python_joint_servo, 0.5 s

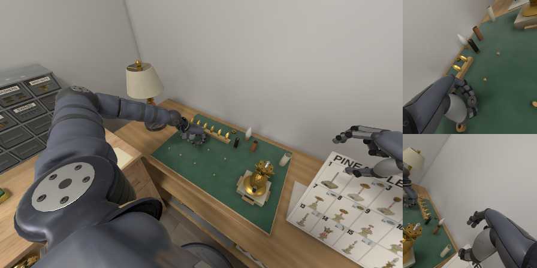R joints 64 57 -51 129 63 -49 27, 504 -95 327, 36 36 -86, 61 61 50, 59, tips 15 10 125, 24 83 125, 7 84 125, -10 40 66, -22 39 59. L joints 89 77 -120 99 88 -22 -6, 499 390 29, 1 0 -100, -89 46 -1, 21, tips 16 -29 123, 23 -66 125, 6 -65 125, -10 -40 63, -21 -39 57. Torso joints 658. Base. Camera 113 51 611, 55 44 -71, 63 -78 0
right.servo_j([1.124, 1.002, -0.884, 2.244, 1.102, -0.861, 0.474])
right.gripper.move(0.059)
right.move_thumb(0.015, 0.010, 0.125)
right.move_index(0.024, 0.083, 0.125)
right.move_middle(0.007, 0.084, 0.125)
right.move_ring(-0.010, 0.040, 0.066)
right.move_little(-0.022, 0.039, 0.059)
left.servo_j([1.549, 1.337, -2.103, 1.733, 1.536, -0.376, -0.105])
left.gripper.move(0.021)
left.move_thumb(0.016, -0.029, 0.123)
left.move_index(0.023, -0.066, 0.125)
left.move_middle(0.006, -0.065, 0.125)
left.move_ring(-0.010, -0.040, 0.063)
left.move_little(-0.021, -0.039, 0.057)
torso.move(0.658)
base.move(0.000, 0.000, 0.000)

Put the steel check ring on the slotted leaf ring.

right.gripper.move(0.058)
right.move_thumb(0.016, 0.010, 0.125)
right.move_middle(0.007, 0.083, 0.126)
right.move_little(-0.021, 0.039, 0.059)
left.servo_j([1.567, 1.352, -2.091, 1.752, 1.530, -0.406, -0.099])
left.gripper.move(0.006)
left.move_thumb(0.016, -0.035, 0.122)
left.move_index(0.023, -0.062, 0.124)
left.move_middle(0.006, -0.062, 0.124)
left.move_ring(-0.010, -0.040, 0.058)
left.move_little(-0.021, -0.040, 0.053)
